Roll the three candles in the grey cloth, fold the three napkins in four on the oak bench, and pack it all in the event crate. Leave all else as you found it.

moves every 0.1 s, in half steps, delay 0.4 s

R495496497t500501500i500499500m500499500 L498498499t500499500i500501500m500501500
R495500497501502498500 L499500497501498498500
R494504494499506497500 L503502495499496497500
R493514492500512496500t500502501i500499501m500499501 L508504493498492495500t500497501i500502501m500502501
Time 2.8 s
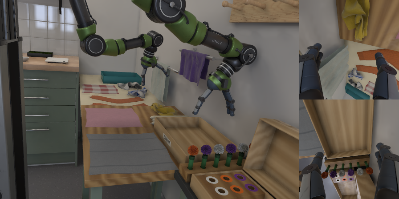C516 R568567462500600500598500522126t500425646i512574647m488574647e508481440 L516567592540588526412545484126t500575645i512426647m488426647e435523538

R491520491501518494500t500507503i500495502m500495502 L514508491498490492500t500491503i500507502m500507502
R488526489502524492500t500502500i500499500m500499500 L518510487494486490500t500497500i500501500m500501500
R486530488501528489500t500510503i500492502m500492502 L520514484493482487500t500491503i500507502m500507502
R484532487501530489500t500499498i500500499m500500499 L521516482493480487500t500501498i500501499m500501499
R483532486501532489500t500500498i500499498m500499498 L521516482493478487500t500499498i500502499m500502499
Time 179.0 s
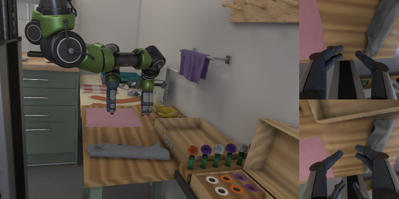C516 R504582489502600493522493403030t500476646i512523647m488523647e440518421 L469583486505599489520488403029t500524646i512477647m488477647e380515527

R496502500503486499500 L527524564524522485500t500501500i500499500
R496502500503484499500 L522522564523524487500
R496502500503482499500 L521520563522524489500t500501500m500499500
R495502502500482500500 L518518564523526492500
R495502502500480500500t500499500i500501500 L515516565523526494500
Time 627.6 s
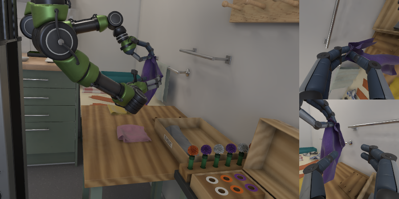C516 R508552514550475583582483445055t500464645i512537646m488537646e436513417 L505529544592536517471589464000t500505643i512493645m488494644e380509511

R511490542t500507499i500496499m500496499
R507492538t500501500i500499500m500499500
R505492530t500505499i500495499m500495499
R501494523t500498501i500499501m500499501
R499496515
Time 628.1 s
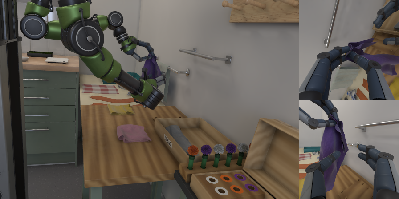C516 R514550526537475590589480458043t500470645i512530646m488530646e451509428 L505529544592536517471589464000t500505643i512493645m488494644e380509511

hold
hold
hold
R499498502
R497498505t500501500i500499500m500499500
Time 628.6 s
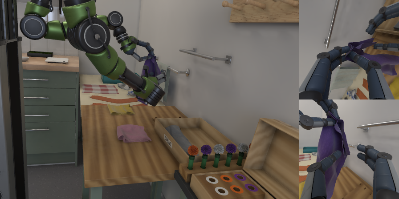C516 R515549532537475590589480458039t500472645i512528647m488528647e455508432 L505529544592536517471589464000t500505643i512493645m488494644e380509511

R497496510t500504499i500496499m500496499
R496496512t500502500i500497500m500497500
R497496514499500502500t500504499i500497499m500496499
R497496514t500502500i500498500m500498500
R495496513t500503500i500498500m500497500
R496496512i500498501
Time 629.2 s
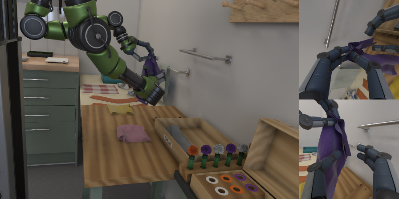C516 R515549533537475590589480458036t500473645i512526646m488526647e455507433 L505529544592536517471589464000t500505643i512493645m488494644e380509511

R494496511i500499500
R495496509t500506499i500495499m500495499
R496496507t500501500i500498500m500499500
R497496505t500505499i500495499m500496499
Rt500500501i500499500m500499500
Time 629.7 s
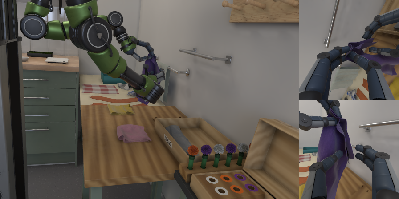C516 R514548536537476590589480458029t500476645i512523647m488522646e456507434 L505529544592536517471589464000t500505643i512493645m488494644e380509511

Rt500499501i500500501m500501501
Ri500502501
Ri500501500m500501500
hold
hold
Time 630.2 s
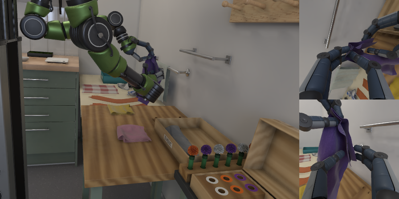C516 R514548538537476590589480458023t500480645i512520646m488519646e456507435 L505529544592536517471589464000t500505643i512493645m488494644e380509511

hold
Rt500502499i500499500m500499500
Rt500507498i500495499m500496499
Rt500502500i500499500m500499500
Rt500506498i500495499m500495499
Rt500499500i500500501m500500501
Rt500505498i500496499m500496499
Rt500497502i500501501m500501501
Rt500503500i500497499m500497499
Rt500498502i500500501m500500501
Rt500504499i500496499m500496499
Rt500500501i500499501m500499501
R497498501t500504499i500497499m500497499
Rt500500501i500499501m500499501
